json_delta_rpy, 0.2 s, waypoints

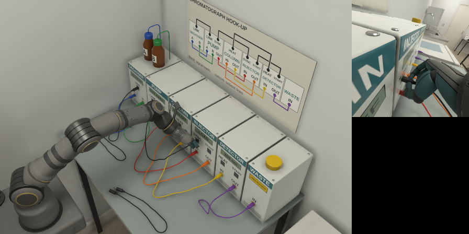R 651 -125 117, 54 -4 -84, -7 -100 1, 1, tips 12 28 90, 15 47 92, 5 38 53. Base. Camera 20 -854 1163, 44 59 -68, 79 -61 -1

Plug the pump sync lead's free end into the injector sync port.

{"arm": {"position": {"x": -0.9, "y": 0.5, "z": 1.0}, "rotation": {"roll": 0.0, "pitch": 0.0, "yaw": 0.3}, "grip": 0.01, "thumb": {"thumb_x": 4.6, "thumb_y": 19.2, "thumb_z": -11.6}, "index": {"index_x": 4.1, "index_y": -18.4, "index_z": -13.3}, "middle": {"middle_x": 0.0, "middle_y": 0.0, "middle_z": 0.1}}, "base": {"forward": 0.1, "left": 0.1, "turn_left": 0.0}}
